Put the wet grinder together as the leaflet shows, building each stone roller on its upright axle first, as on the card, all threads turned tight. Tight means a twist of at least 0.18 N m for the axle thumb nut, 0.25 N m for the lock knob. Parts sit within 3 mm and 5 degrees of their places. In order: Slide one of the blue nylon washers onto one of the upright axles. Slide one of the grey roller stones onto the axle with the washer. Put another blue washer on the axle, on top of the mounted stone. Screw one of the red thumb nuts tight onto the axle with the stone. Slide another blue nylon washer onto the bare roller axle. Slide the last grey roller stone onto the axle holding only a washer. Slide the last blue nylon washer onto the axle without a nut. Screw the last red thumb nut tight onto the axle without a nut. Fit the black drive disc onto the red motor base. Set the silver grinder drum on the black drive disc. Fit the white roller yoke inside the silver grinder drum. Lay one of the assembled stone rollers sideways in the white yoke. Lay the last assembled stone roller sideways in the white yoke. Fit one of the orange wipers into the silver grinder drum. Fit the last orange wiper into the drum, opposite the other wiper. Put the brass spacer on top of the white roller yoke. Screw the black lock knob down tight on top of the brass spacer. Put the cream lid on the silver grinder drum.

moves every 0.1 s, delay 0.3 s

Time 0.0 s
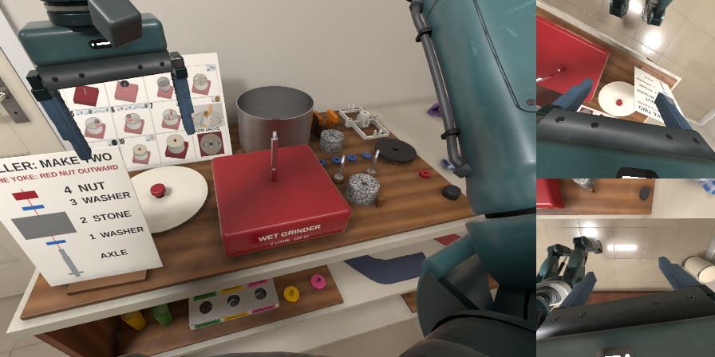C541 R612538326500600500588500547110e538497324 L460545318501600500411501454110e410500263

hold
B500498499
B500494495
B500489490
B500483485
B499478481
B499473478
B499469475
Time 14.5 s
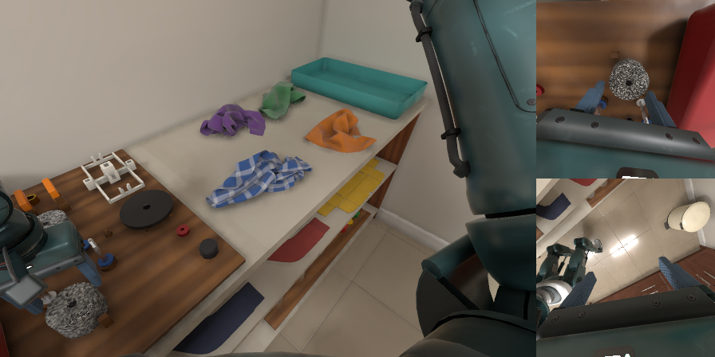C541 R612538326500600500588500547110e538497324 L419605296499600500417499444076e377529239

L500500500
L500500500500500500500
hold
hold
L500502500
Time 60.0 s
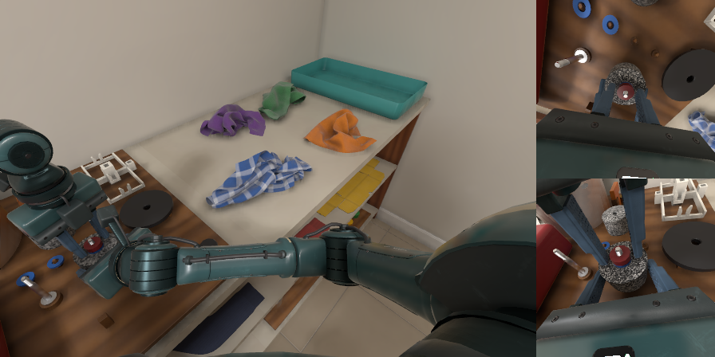C541 R419611319424552540547501588073e533597311 L418603319501600500535499593036e384535253

L500499500500438500500
L500500500499438500500e502496502
L500501500499439500500
L500500500500439500500e500495499
L499500500500438500500
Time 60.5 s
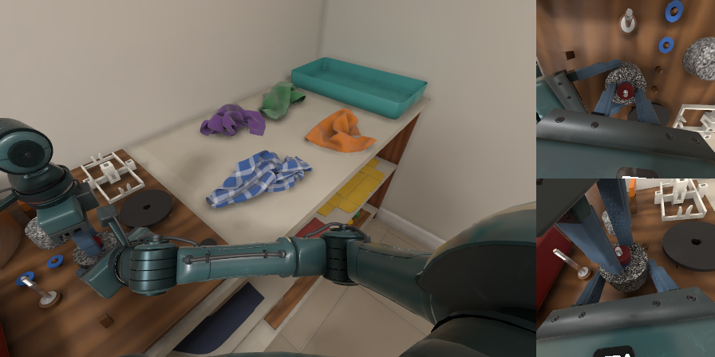C541 R419611319424552540547501588073e533598311 L418603319501600500432500573036e384533253

L500500500500438500500e501494500
L500500500500439499500
L500499500500439500500
L500500500499439500500e502494501
L500500500499439500500
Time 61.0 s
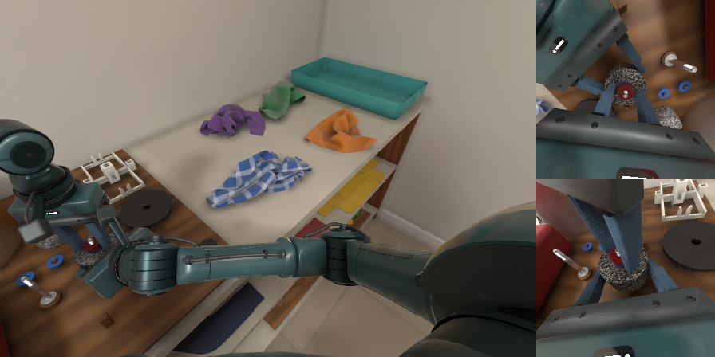C541 R419611319424552540547501588073e533597311 L418603319501600500404501471036e385531254

L500500500500439500500
L500501500500439500500e501496500
L500500500500438500500
L500499500500438500500e502493501
L500500500500448500500
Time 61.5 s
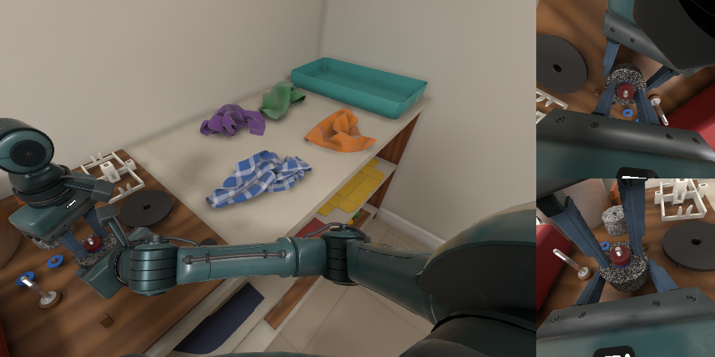C541 R419611319424552540547501588073e533598311 L418603319501600500483500401036e386529254

L500500500500466500500
L500501500499482500464
L500500500
hold
hold
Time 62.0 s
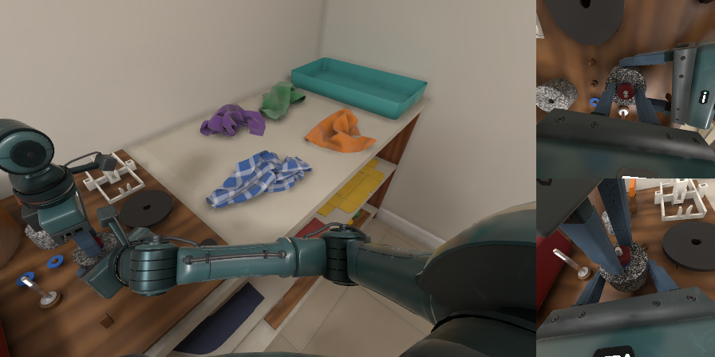C541 R419611319424552540547501588073e533598311 L418603319501600500564499423036e387527255

L500500500500509500500
L500500500500525500500
L500500500501541499500e499501499
L500500500501553499500
L500500500500559500500
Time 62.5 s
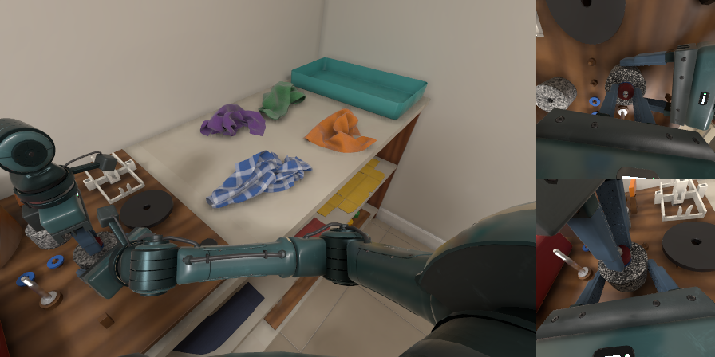C541 R419611319424552540547501588073e533598311 L418603319501600499559499419026e387527255

L500500500500561500500
L500500500500561500500e499505500
L500500500501561500500
L500500500501562500500e499501499
L500500500500562500500
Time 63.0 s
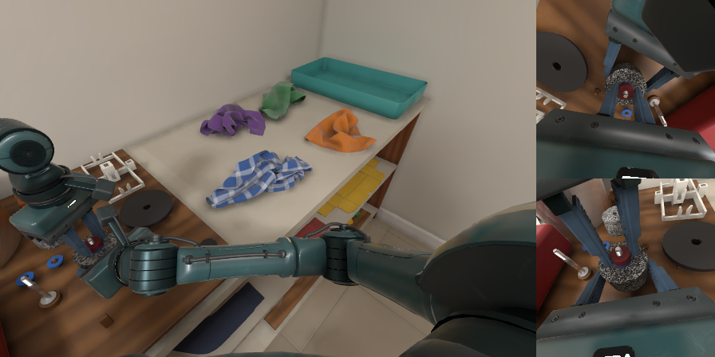C541 R419611319424552540547501588073e533598311 L418603319501600500465500406026e386529254

L500500501500562500500
L500500501501561500500e499503499
L500500500501562500500
L500500500501562500500
L500500500500562500500e498504498
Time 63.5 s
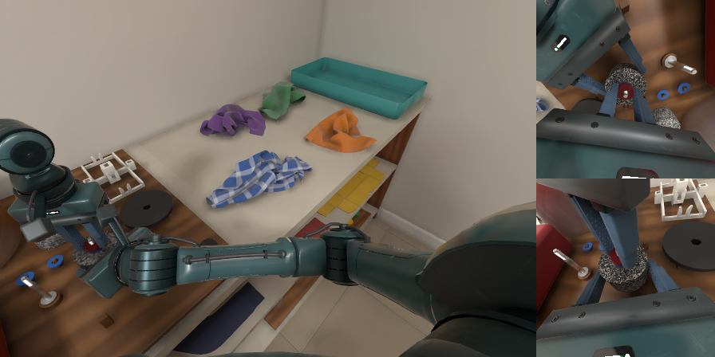C541 R419611319424552540547501588073e533598311 L418603319501600500400501490026e385531254

L500500500500561500500
L500500500500561500500
L500500500501561500500e500501500
L500500500501562500500
L500500500501562500500
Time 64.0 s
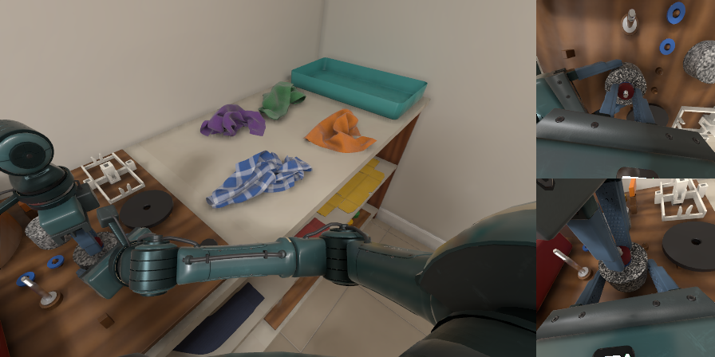C541 R419611319424552540547501588073e533598311 L418603319501600500447500585026e385534254

L500500500500562500500e499503499
L500500501501561500500
L500500501501561500500
L500500500501562500500e500500500
L500500500501562500500
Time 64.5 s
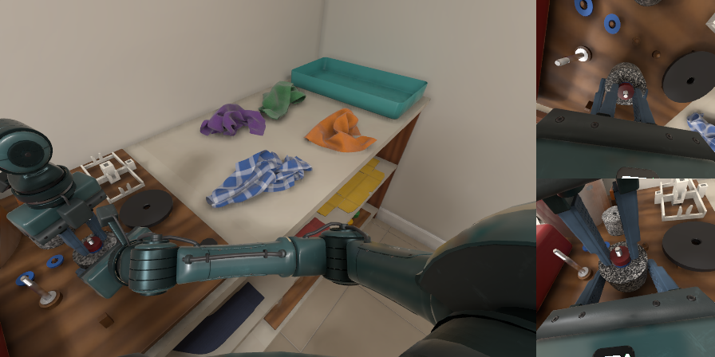C541 R419611319424552540547501588073e533598311 L418603319501600500553500585026e384535253

L500500500501562500500
L500500501501552500500
L500500501500534499500
L500500500500518499500e500498500
hold
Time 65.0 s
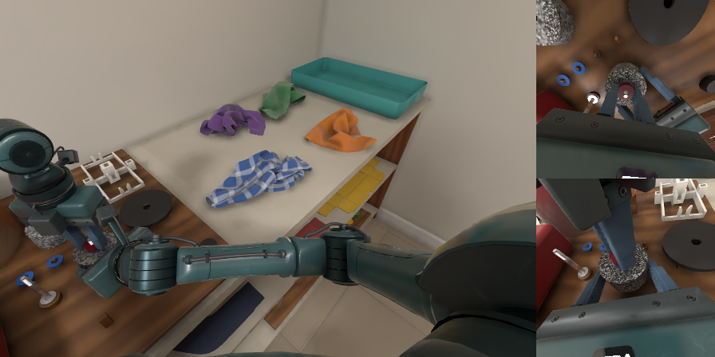C541 R419611319424552540547501588073e533598311 L418603319501600499600499491026e384536253

L501500500500502500500
hold
hold
L500500500500500499510
hold
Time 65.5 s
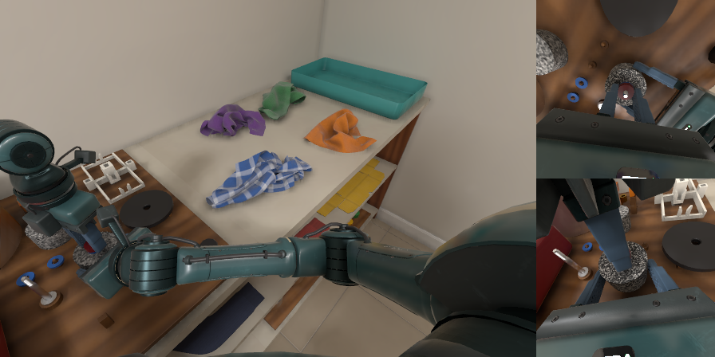C541 R419611319424552540547501588073e533598311 L418603319501600499595499468026e384536254

L500500500
hold
L500500500500491500500
L500500500500475500500
L500500500500459500500
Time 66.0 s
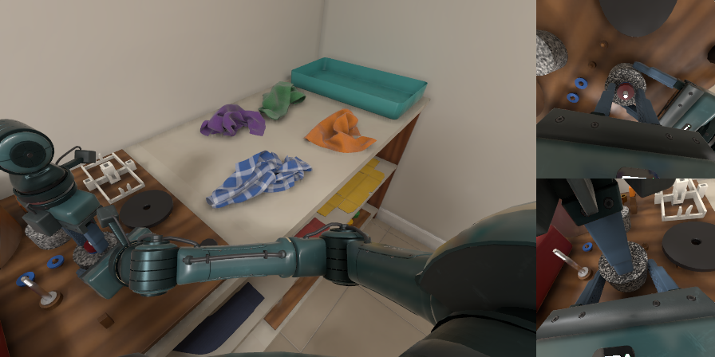C541 R419611319424552540547501588073e533598311 L418603319501600499595498468036e384536253

L500500500500447500500e500498500
L500500500499441500500
L500500500499439500500e501496501
L500500500499438500500
L500500500500438500500e501496501
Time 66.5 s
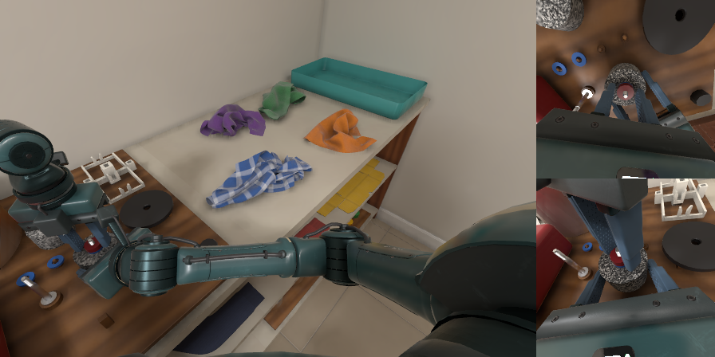C541 R419611319424552540547501588073e533598311 L418603319502600500595499531036e384537253

L500500500500439500500
L500500500499439500500
L500500500499439500500e501496501
L500500500499439500500
L500499500500439500500
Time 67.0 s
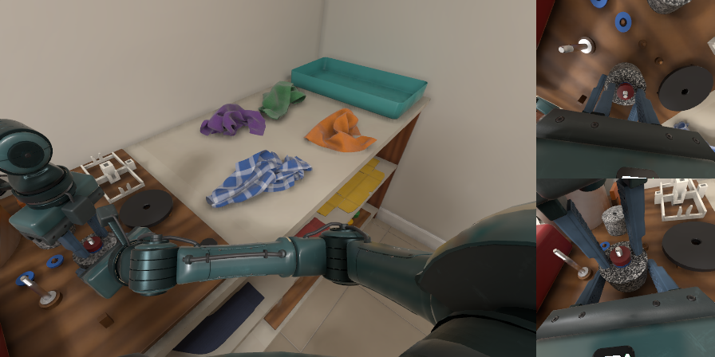C541 R419611319424552540547501588073e533597311 L418603319501600500514499599036e384534253

L500500500500438500500e501497501
L500500500499439500500
L500500500499439500500e501494500
L500500500500439500500
L500500500500438500500
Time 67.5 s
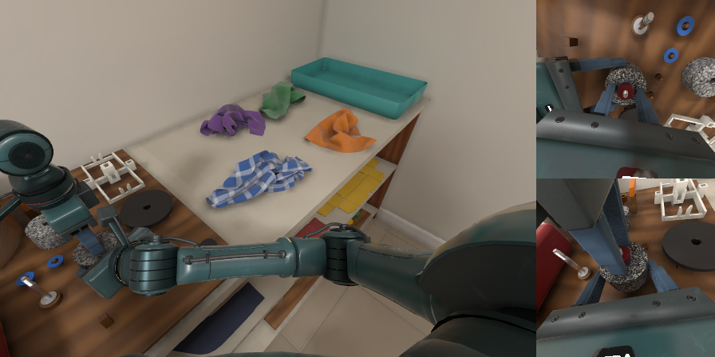C541 R419611319424552540547501588073e533598311 L418603319501600500417501556036e385533253

L500500500499438500500e501496500
L500500500499439500500
L500500500500439500500e501494500
L500500499500439500500
L500500500500439500500e502494501
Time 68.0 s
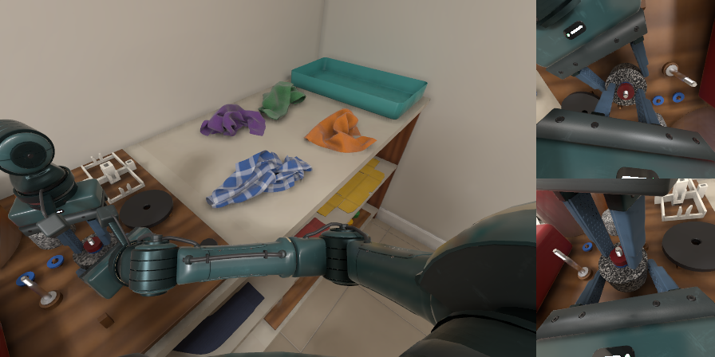C541 R419611319424552540547501588073e533597311 L418603319501600500413501451036e385531254

L500500500499439500500
L500500500499439500500
L500500500500438500500e501494500
L500500500500448500500
L500500500500466500500
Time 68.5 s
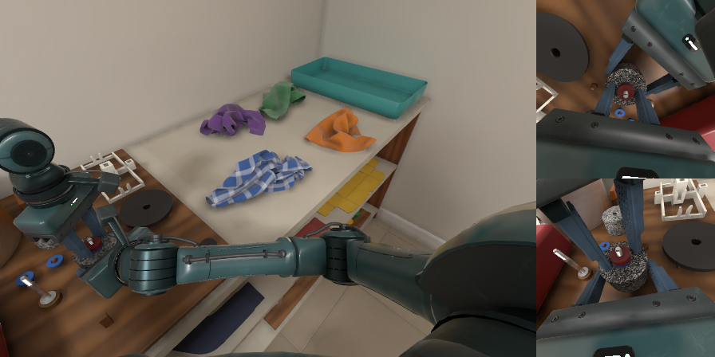C541 R419611319424552540547501588073e533597311 L418603319501600499505499400036e386528254

L500500500500482500464
hold
hold
L500500500500500500500
L500500500500509500500
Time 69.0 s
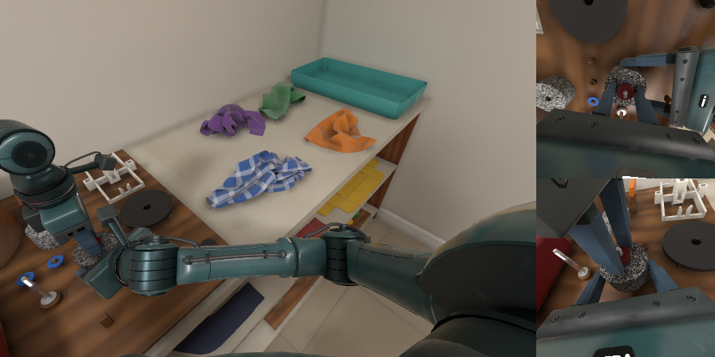C541 R419611319424552540547501588073e533598311 L418603319501600500566499425030e387527255

L500500500500525500500
L500500500500541500500e499502499
L500500500501551500500
L500500500501557500500e499502499
L499500500500559500500
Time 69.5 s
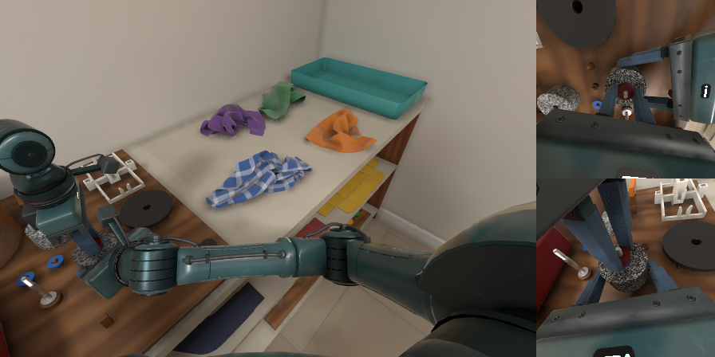C541 R419611319424552540547501588073e533598311 L418603319501600499547499412028e386528255

L500500500500559500500
L500500500501559500500e498505499
L500500500501559500500
L500500501501559500500e499502499
L500500501500559500500
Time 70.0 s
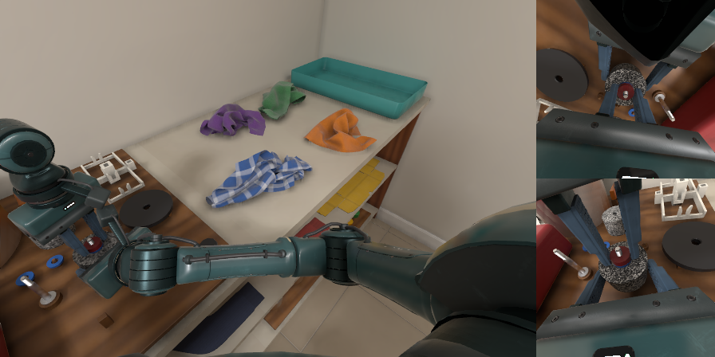C541 R419611319424552540547501588073e533598311 L418603319501600499448500415028e386530254

L500500501500560499500
L500500501501559499500e498504498
L500500501501559499500
L500500501501559499500
L500500500501559499500e499501499
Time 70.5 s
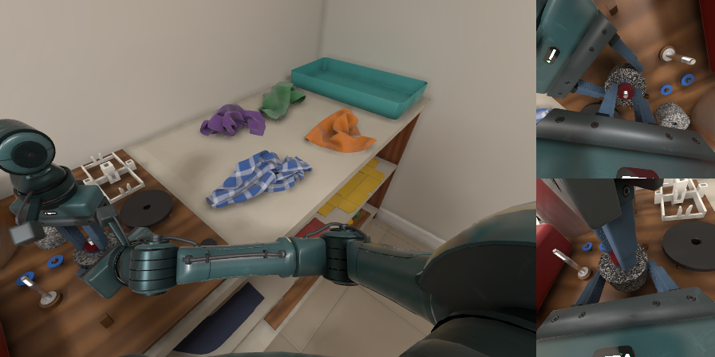C541 R419611319425552540547501588073e533598311 L418603319501600499400501505028e385532254

L501500500501560500500
L501500500501560500500
L500500500500559500500
L500500500500559500500e500501500
L500500500500560500500
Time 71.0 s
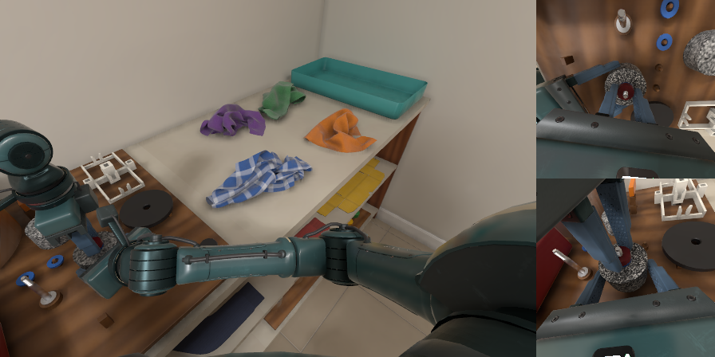C541 R419611319425552540547501588073e533598311 L418603319501600500456500590028e384533253

L500500500501560500500
L500500500501560500500e499502499
L500500500501560500500
L500500500500550500500
L500500500500534500500
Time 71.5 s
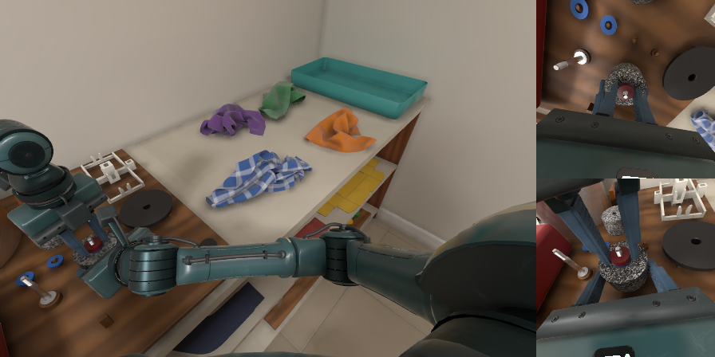C541 R419611319425552540547500588073e533598311 L418603319502600500558499582027e384535253

L500500500500519500500
hold
hold
hold
L500500500500513500500e501497501
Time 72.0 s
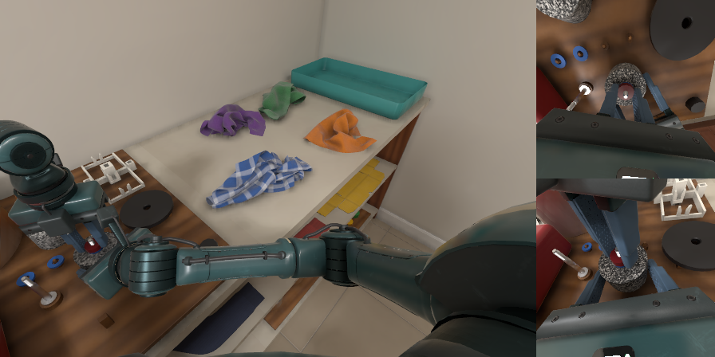C541 R419611319425552540548501588073e533598311 L418604319501600499595499531026e384537253

L500500500501524500500
L500500500501524500500
L500500500500517500500
L500500500500509500500
hold
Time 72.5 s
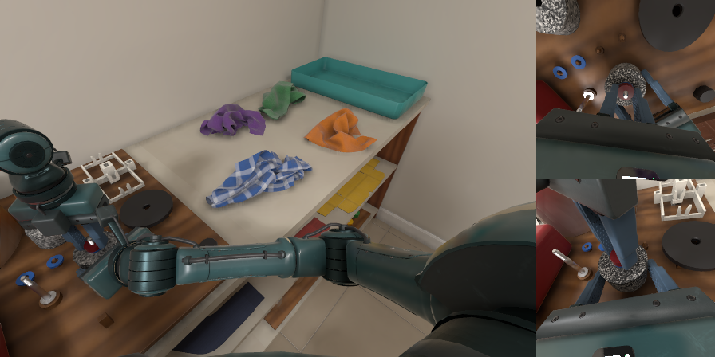C541 R419611319425552540548500588073e533598311 L418603319501600500599499510026e384536253

hold
L500500500500513500500
L500500500500523500500
L500500500500523500500
L500500500500516500500
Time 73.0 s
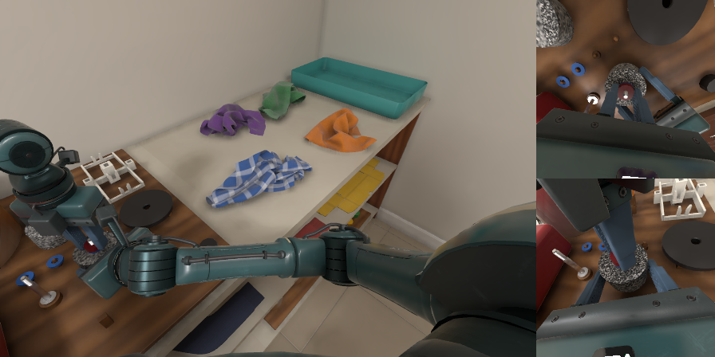C541 R419611319425552540548501588073e533598311 L418603319501600500600499498026e384536253

L500500500500509500500
hold
hold
R500500500500499500511 L500500500500501500510
hold
